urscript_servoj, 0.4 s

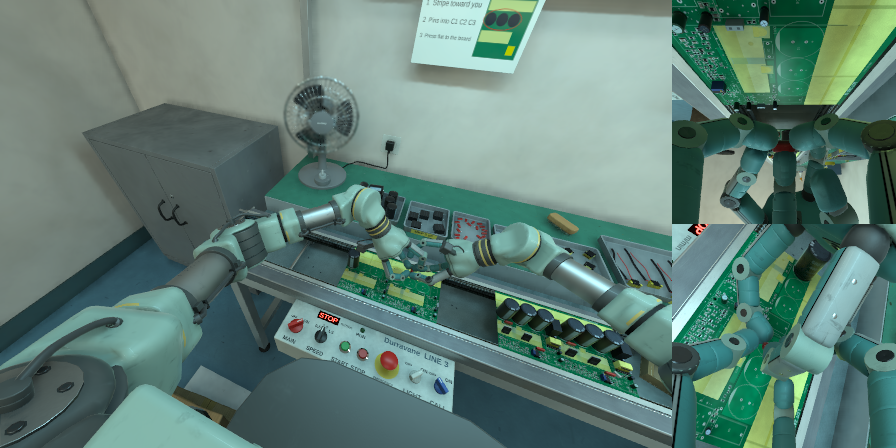R joints 69 28 -82 74 -79 61 -172, 571 20 151, -1 75 -66, 100 3 1, 45, tips 0 -31 147, 26 15 146, -26 15 146. L joints 61 24 -66 79 -112 78 51, 561 28 137, 1 -66 -75, 87 38 -33, 11, tips 0 13 132, 12 -7 132, -12 -6 132. Torso joints 366. Base. Head 22 42. Camera 105 75 680, 68 26 -68, 38 -93 3
servoj([1.2015, 0.4939, -1.4276, 1.2856, -1.3803, 1.0618, -2.9953]) # right
rq_move(175) # right
set_thumb([0.000, -0.031, 0.147]) # right
set_index([0.026, 0.015, 0.146]) # right
set_middle([-0.026, 0.015, 0.146]) # right
servoj([1.0701, 0.4221, -1.1488, 1.3809, -1.9630, 1.3598, 0.8939]) # left
rq_move(235) # left
set_thumb([0.000, 0.013, 0.132]) # left
set_index([0.012, -0.007, 0.132]) # left
set_middle([-0.012, -0.006, 0.132]) # left
set_torso([0.366])
set_base([0.000, 0.000, 0.0000])
set_head([0.3850, 0.7342])

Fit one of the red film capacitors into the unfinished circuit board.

servoj([1.1986, 0.4918, -1.4288, 1.2872, -1.3832, 1.0560, -2.9894]) # right
rq_move(184) # right
set_thumb([0.000, -0.026, 0.147]) # right
set_index([0.022, 0.013, 0.146]) # right
set_middle([-0.022, 0.013, 0.146]) # right
rq_move(255) # left
set_thumb([0.000, 0.011, 0.130]) # left
set_index([0.009, -0.006, 0.131]) # left
set_middle([-0.009, -0.004, 0.131]) # left
set_base([0.000, 0.000, 0.0002])
set_head([0.3839, 0.7341])
